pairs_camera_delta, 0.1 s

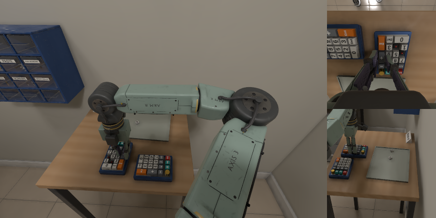R -156 162 532, 0 78 63, -100 -3 4, 20. Base. Camera 510, 0 -78 -62

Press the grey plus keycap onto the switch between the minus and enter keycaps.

position x=+0 y=+0 z=+0 rotation rx=+0.0 ry=-0.1 rz=+0.1 grip=+9 | base forward=+0 left=+0 turn_left=+0.0
